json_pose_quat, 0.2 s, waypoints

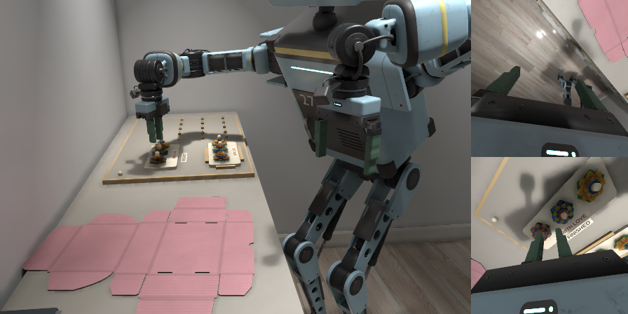R 525 -317 101, -2 1 -100, -87 -49 1, 25. L 450 394 214, 0 0 -100, 0 -100 0, 110. Base. Camera 1040 923 491, -52 -79 -33, -83 56 -2
{"right": {"position": [0.525, -0.317, 0.101], "rotation": [0.000, 0.862, -0.507, -0.011], "gripper": 0.025}, "left": {"position": [0.450, 0.394, 0.214], "rotation": [0.001, -1.000, 0.000, 0.000], "gripper": 0.110}, "base": [0.000, 0.000, 0.000]}

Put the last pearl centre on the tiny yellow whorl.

{"right": {"position": [0.579, -0.305, 0.099], "rotation": [-0.001, 0.862, -0.507, -0.007]}, "left": {"rotation": [0.000, -1.000, 0.000, 0.000]}}
